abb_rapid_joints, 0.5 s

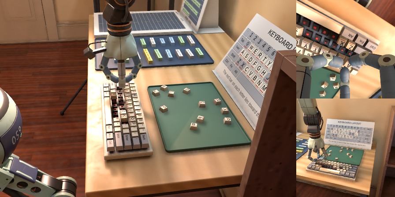R joints -14 14 130 -6 25 -72, 324 89 54, 0 0 -100, -2 100 0, 14, tips 0 -14 131, 14 7 133, -14 6 133. Torso joints 211. Base. Camera 325 -637 480, 8 83 -55, 100 -9 1
MoveAbsJ [-14.3,14.1,130.4,-5.9,25.5,-71.8], vmax, fine, tool0;
g_MoveTo 13.9;
Set_thumb [0.0,-13.8,131.4];
Set_index [14.4,6.7,132.6];
Set_middle [-13.8,6.1,132.5];
Set_torso [210.8];
Set_base [0.0,0.0,0.0];

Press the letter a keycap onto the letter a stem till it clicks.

MoveAbsJ [-14.4,16.7,131.5,-7.5,22.1,-72.4], vmax, fine, tool0;
g_MoveTo 0.0;
Set_thumb [0.0,-14.1,131.6];
Set_index [10.5,5.9,130.8];
Set_middle [-9.9,5.8,130.7];
Set_base [0.0,-0.1,0.0];
